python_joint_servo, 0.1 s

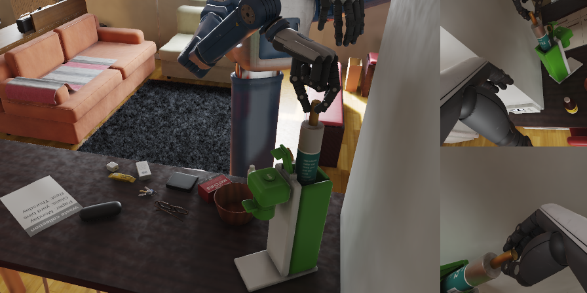R joints 82 23 -37 61 66 -75 -30, 1009 -190 589, 35 4 -94, 59 76 25, 13, tips 23 43 177, 34 79 179, 9 74 177, -14 61 79, -31 59 72. L joints 117 32 -79 116 85 -99 83, 604 27 635, 0 0 -100, -100 0 0, 136, tips 21 16 175, 30 -149 177, 6 -149 178, -18 -150 173, -40 -147 146. Torso joints 817. Camera 1801 -592 1033, -82 16 -55, 19 98 0
right.servo_j([1.437, 0.399, -0.649, 1.072, 1.152, -1.306, -0.530])
right.gripper.move(0.013)
right.move_thumb(0.023, 0.043, 0.177)
right.move_index(0.034, 0.079, 0.179)
right.move_middle(0.009, 0.074, 0.177)
right.move_ring(-0.014, 0.061, 0.079)
right.move_little(-0.031, 0.059, 0.072)
left.servo_j([2.048, 0.552, -1.377, 2.031, 1.483, -1.727, 1.457])
left.gripper.move(0.136)
left.move_thumb(0.021, 0.016, 0.175)
left.move_index(0.030, -0.149, 0.177)
left.move_middle(0.006, -0.149, 0.178)
left.move_ring(-0.018, -0.150, 0.173)
left.move_little(-0.040, -0.147, 0.146)
torso.move(0.817)

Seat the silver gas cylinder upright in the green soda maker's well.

right.servo_j([1.357, 0.418, -0.643, 1.127, 1.142, -1.271, -0.528])
right.gripper.move(0.000)
right.move_thumb(0.027, 0.077, 0.164)
right.move_index(0.029, 0.058, 0.170)
right.move_middle(0.008, 0.066, 0.173)
right.move_ring(-0.014, 0.062, 0.079)
right.move_little(-0.030, 0.059, 0.072)
left.servo_j([2.049, 0.553, -1.377, 2.033, 1.483, -1.728, 1.459])
